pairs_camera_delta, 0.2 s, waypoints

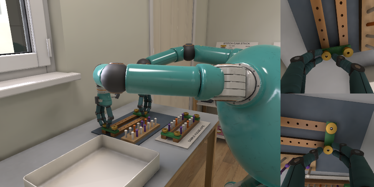R 22 89 1144, 2 96 27, 45 -25 86, 23, tips 0 -20 145, 12 19 146, -12 21 147. L -157 135 1000, 2 97 26, 64 19 -75, 23, tips 0 20 145, 12 -20 146, -12 -20 147. Base. Camera 445, -2 -96 -27

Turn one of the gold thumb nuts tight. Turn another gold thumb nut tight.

R: position x=+1 y=-1 z=+0 rotation rx=-0.6 ry=-25.4 rz=-7.0 grip=+7 thumb thumb_x=+0 thumb_y=-4 thumb_z=+0 index index_x=+0 index_y=+3 index_z=+0 middle middle_x=+0 middle_y=+3 middle_z=+0 | L: position x=+0 y=-1 z=+0 rotation rx=-0.6 ry=-25.3 rz=-7.0 grip=+4 thumb thumb_x=+0 thumb_y=+2 thumb_z=+0 index index_x=+0 index_y=-2 index_z=+0 middle middle_x=+0 middle_y=-2 middle_z=+0
